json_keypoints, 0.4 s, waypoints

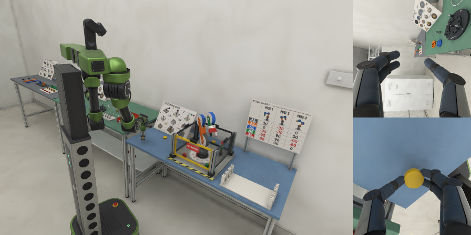R 486 214 831, 0 0 -100, -48 -88 0, 29, tips 0 -21 144, 12 25 146, -12 25 146. L 180 661 1175, 22 97 -7, -2 -7 -100, 49, tips 0 34 146, 12 -33 146, -12 -32 146. Base. Camera -380 -1315 1842, 58 70 -41, 79 -61 6
{"right": {"points": [486.5, 213.2, 950.7, 498.2, 235.0, 830.7, 474.6, 192.1, 830.6], "thumb": [0.0, -21.4, 143.5], "index": [11.5, 24.6, 146.3], "middle": [-11.5, 24.8, 146.3]}, "left": {"points": [153.7, 544.2, 1184.0, 179.5, 658.5, 1140.6, 180.7, 663.4, 1209.8], "thumb": [0.0, 34.0, 145.8], "index": [11.5, -32.5, 146.4], "middle": [-11.5, -32.5, 146.4]}, "base": [0.0, 0.0, 0.000]}

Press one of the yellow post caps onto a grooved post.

{"right": {"points": [488.6, 207.3, 961.8, 496.6, 222.4, 841.8, 480.2, 192.7, 841.8], "thumb": [0.0, 8.5, 129.3], "index": [11.5, -2.3, 135.3], "middle": [-11.5, -4.2, 135.3]}, "left": {"points": [154.0, 544.5, 1183.8, 179.8, 658.8, 1140.5, 181.0, 663.7, 1209.5], "thumb": [0.0, 33.8, 145.4], "index": [11.5, -32.8, 146.4], "middle": [-11.5, -32.8, 146.5]}, "base": [0.1, -0.1, 0.000]}
